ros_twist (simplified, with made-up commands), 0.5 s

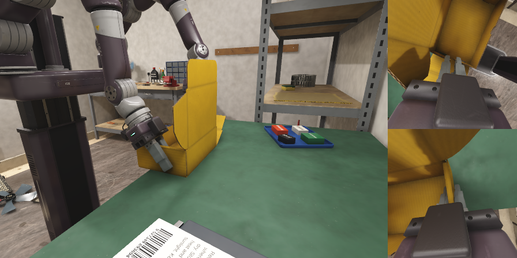R 521 -111 888, 58 1 -81, 3 -100 0, 13. L 494 119 970, 15 -42 -90, -97 -22 -7, 14. Base. Camera 796 -506 1126, -43 85 -29, 90 44 -2

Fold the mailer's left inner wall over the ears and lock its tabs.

right_twist: {linear: {x: 0.000, y: 0.001, z: 0.000}, angular: {x: 0.00, y: 0.00, z: 0.00}}
right_gripper: {position: 0.004}
left_twist: {linear: {x: 0.005, y: 0.062, z: 0.034}, angular: {x: -0.24, y: 0.23, z: 0.63}}
left_gripper: {position: 0.000}
cmd_vel: {linear: {x: 0.000, y: 0.000}, angular: {z: 0.000}}
